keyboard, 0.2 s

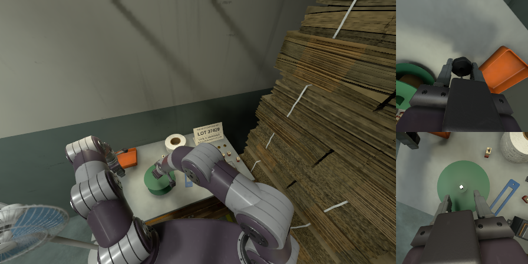R -214 685 379, -38 87 32, 65 0 76, 55. L -487 768 421, 1 100 -1, -69 1 73, 44. Base. Camera 869, 0 70 72, 100 0 0

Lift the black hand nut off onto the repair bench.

R> a9 f3 w1 k1 q1 l1 L> f41 e6 x10
